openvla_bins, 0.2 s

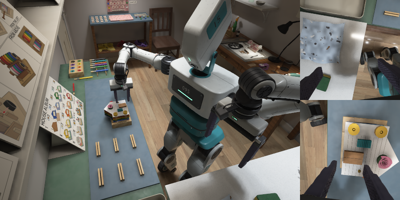R -175 -1 1174, -6 64 77, -97 14 -19, 61. L 245 156 608, -3 76 65, -57 -55 61, 128. Base. Camera 912, 3 -76 -65

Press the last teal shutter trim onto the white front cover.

127 133 122 128 125 125 122 131 128 128 128 127 127 255 128 128 125
